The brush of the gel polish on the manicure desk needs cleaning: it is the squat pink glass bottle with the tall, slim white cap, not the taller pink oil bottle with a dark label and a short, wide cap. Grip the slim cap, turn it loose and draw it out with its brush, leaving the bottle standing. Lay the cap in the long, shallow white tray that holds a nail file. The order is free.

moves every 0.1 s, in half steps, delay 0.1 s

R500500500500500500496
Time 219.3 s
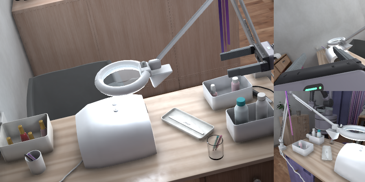C535 R539697548400507495496512599110e607615531

R499508506501502496500
R498518518502502488486
R495536536505504476500
R495556556509508463489
R495570568510510453500
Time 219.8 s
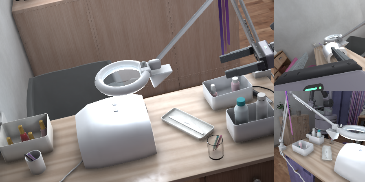C535 R538704555403523498500509600085e605613530

R498576574509510449489
R500576577509510447500
R500576579511510445489
R502574579511510443500
R504572579509510443489
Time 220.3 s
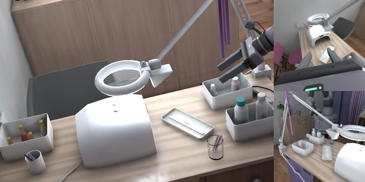C535 R538725576425565508509498600063e597613529

R504572579509510443500
R506570579512510441492
R504566577511508443500
R503558573509508447500
R502556575508506451500
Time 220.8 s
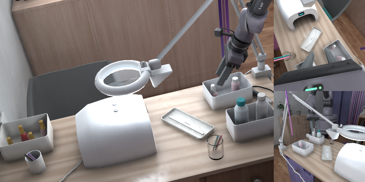C535 R539742594462591516511487599044e585620533

R500558579510504457500
R496560580508500469500
R490558577506494483500
R488550565505494493500
R488534545
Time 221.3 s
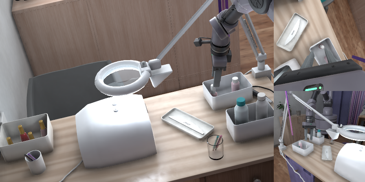C535 R537758615488597520505480598044e573640544

R490518527
R496508512
hold
hold
hold
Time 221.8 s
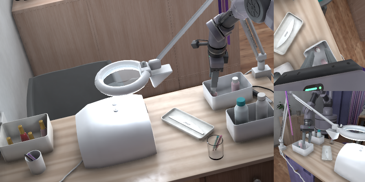C535 R536761620489597521505479598044e572648547

R498508502493498495500
R496518501483498492488
R496530501479500489500
R498538502477500487482
R498534500481500490500
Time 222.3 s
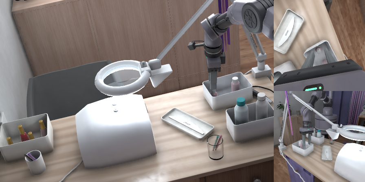C535 R535766620495599509504491600030e570658550

R500526500487500492500
R500512498493500495500
hold
hold
R502500500500500500474
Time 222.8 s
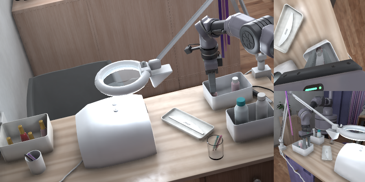C535 R535770620500600500503500600026e568677552

hold
hold
hold
hold
hold
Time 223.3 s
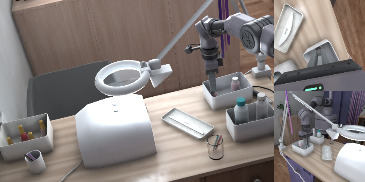C535 R535770620500600500503500600015e568677552

hold
R507500495
R511498489
R514500488
R511502491
R507512495
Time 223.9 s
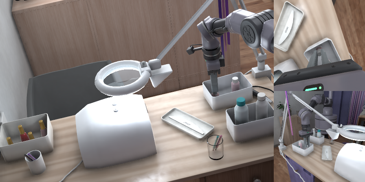C535 R537770618500600500503500600015e569671552

R502522498500496500500
R502524498498476500500
R502526498498452500500
R500526498498424498500
R500528498500402498500
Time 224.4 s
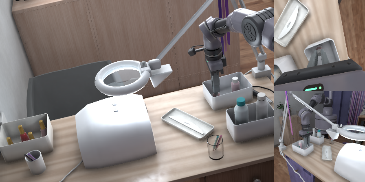C535 R538770618499600501478499598015e569670552

R502528498498392500500
R502528498498390500500
R502528498498394498500
R500526498498396498500
R500526498498396498500
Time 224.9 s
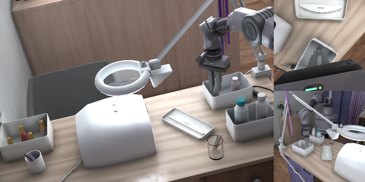C535 R538770618499600501407499536015e569670552

R502524498500398498500
R502522498500398498500
R502522500498396498500
R500520500498396498500
R500520498500398498500
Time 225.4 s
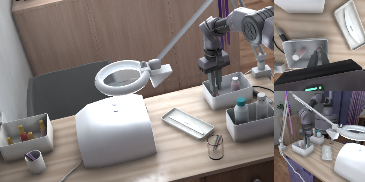C535 R538770618499600500418500443015e570670552

R500518498500398498500
R500518500500398498500
R500518500500398498500
R500516500500396498500
R500516500500396498500
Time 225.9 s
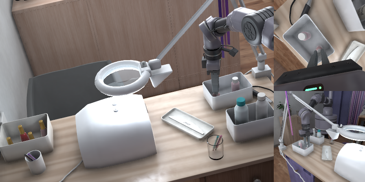C535 R538770618500600501499501400015e569670552

R500516500500398500500
R500518500500398500500
R500518500500398498500
R500518498500398498500
R500518498500400500500
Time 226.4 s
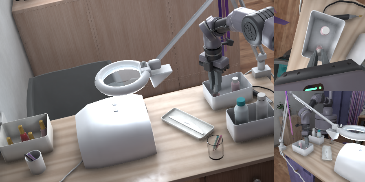C535 R538770618500600500581500442015e569670552

R500518500500418500500
R500518500500440498500
R500518498498468498500
R500518498498488500500
hold
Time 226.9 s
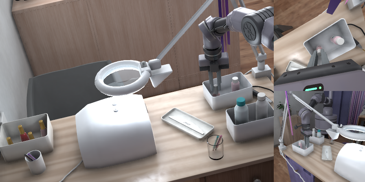C535 R538770618500600501600500493015e569670552

hold
R500510498
R500504498500500500511
R500502498
hold
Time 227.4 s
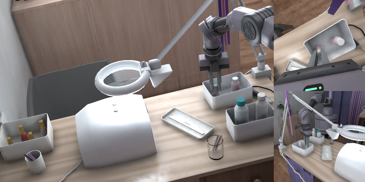C535 R538769618500600501600500494015e569669552

hold
R500502500
hold
R500500500500504500500
R500498500500520500500
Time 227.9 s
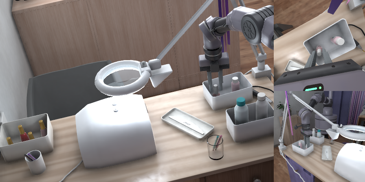C535 R538770618500600500600500494026e569669552

R500498500500540500500
R500498500500566500500
R500498500500584500500
R500498500500592500500
R500498500498594500500
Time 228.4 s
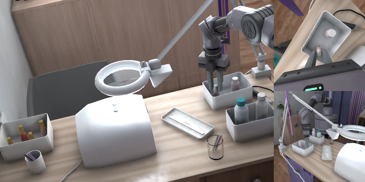C535 R538769618500600501581500442026e569668552

R500498500498594500500
R500500500500594500500
R500502500500594500500
R500500500500594500500
R500500500500594500500
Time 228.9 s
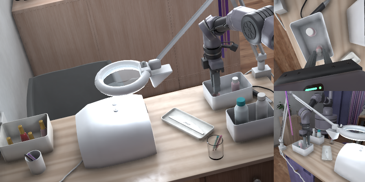C535 R538769618500600500505500400026e569669552

R500500498500590500500
R500500500500574500500
R500500500500554500500
R500500500500528500500
R500500500500508500500
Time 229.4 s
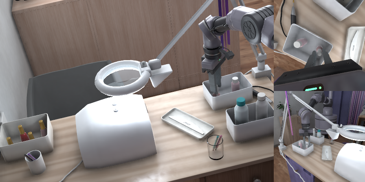C535 R538769618500600500441500420026e569668552

hold
R500500500500500500474
hold
hold
hold
hold
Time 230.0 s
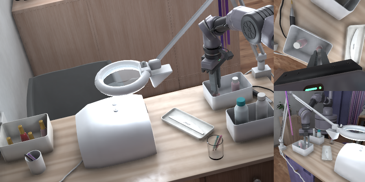C535 R538769618500600500440501420015e569668552

hold
R500502500
R500508500
R500514500500496500500
R500514500500480500500
R500514500498460500500
R500514500498436500500
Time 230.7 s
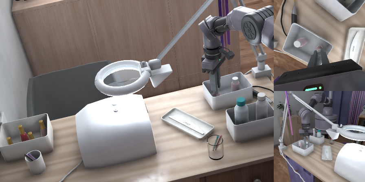C535 R538769618500600501449501414015e569669552

R500514500500416500500
R500514498500408500500
R500514500500406500500
R500514500498406500500
R500514498498408500500
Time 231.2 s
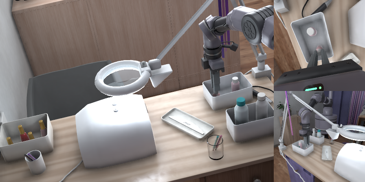C535 R538769618500600501526501403015e569668552

R500514498500408500500
R500514498500406500500
R500514498500406498500
R500514498500410498500
R502514500498426500500
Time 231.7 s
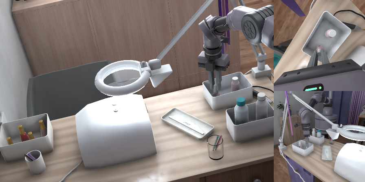C535 R538769618500600501591501458015e569668552

R502512498498446500500
R502506498500470498500
R500498498
R502488498506498503500
R502476496511500507500
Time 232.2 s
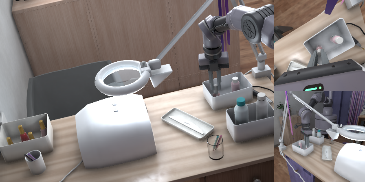C535 R538768618500600501599500490015e569668552

R503472492515500508500
R503474492515500508500
R505476493515500508500
R507476491515500508500
R506480489513500508500
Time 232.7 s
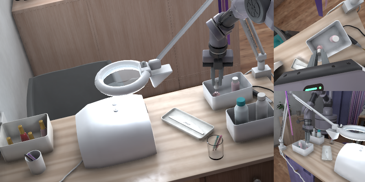C535 R539761616492598516599510491015e572649548

R503486492509500505500
R502494496
hold
R500500500
hold
R500498500
R500488500502498500500
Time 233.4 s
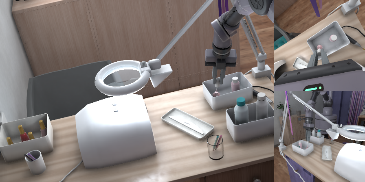C535 R540759614489597521599513491015e573642545

R499474496504496501500
R492462483508490499500
R484458472515482496500
R472470452519478494500
R462486435519478496500
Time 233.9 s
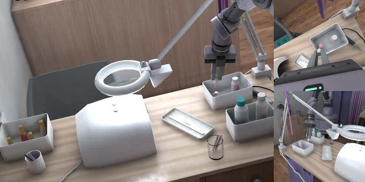C535 R538751611488595527599513500015e573633539

R457502428517482496500
R455514430515484496500
R456522436513486496500
R459528440511486495500
R462536449511486495500
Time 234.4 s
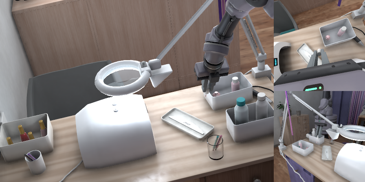C535 R525753592486590541598506520015e563627527

R463546459513486496500
R465548471512488498500
R473542488510492499500
R486532500
R496516503
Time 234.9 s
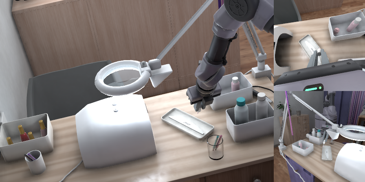C535 R517765583485587548595500530015e553635526

hold
hold
hold
R500514500500500500509
R500526498
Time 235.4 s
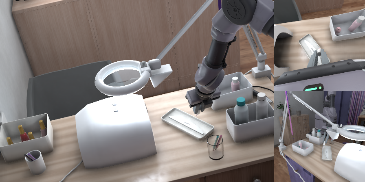C535 R517766584485586548595500530015e553636526

R498530498500500498500
R500528498
R503522492
R504516484
R505514480
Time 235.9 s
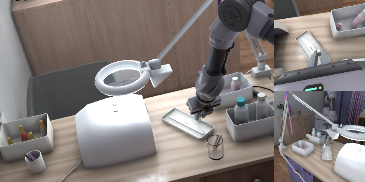C535 R517773582485587548595499530016e550641528

R507518481
R506520483
R506520485
R506520485
R506520487
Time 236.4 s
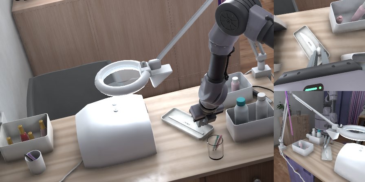C535 R519778577485586548595499530016e548643527

R503518490
R503514492
R501508496
hold
hold
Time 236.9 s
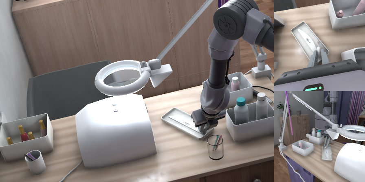C535 R519782575485587548595499530016e547646527

R500500500500500500510
R500500500500500500507
hold
hold
R500498500
R501490496
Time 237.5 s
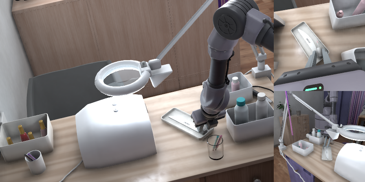C535 R519782575485587548595499530023e547646527

R503476490498500500505
R507454481496500499500
R510436473494500499527
R511428465492500497500
R513428463492500497537
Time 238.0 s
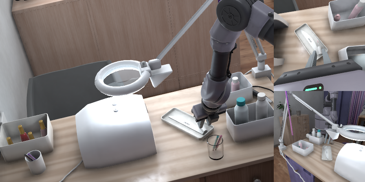C535 R521770570486588545595500530031e551633521

R510440469494500497500
R509458477496500498500
R506480487
R502496496498500500500
hold
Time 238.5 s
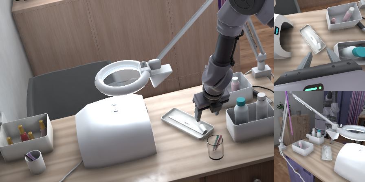C535 R523758564487590542595500531060e556623516

hold
hold
hold
hold
hold
